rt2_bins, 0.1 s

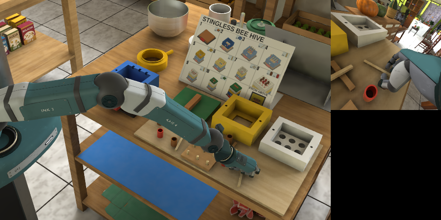R 692 428 11, -5 32 -95, 99 15 0, 9, tips 17 30 106, 18 64 107, 6 44 74. Base. Camera 825 -492 1053, -32 68 -66, 89 46 4

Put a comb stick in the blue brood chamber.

0 128 129 127 128 128 128 231 128 128 128 128 128 128 128 128 128 128 128 128
